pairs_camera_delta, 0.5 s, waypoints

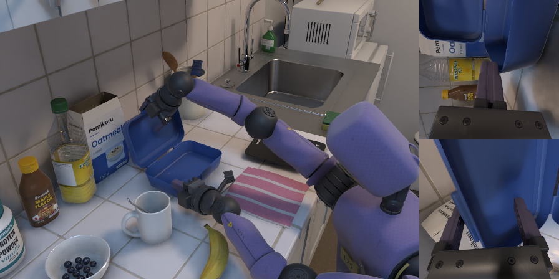R -164 -60 1042, -53 42 74, 58 81 -5, 60. L -83 115 952, -67 -24 70, 10 90 41, 0. Camera 647, 0 -85 -52

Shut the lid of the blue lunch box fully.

R: position x=+16 y=+7 z=-5 | L: position x=+0 y=+4 z=+3 rotation rx=-0.5 ry=+0.2 rz=-0.7
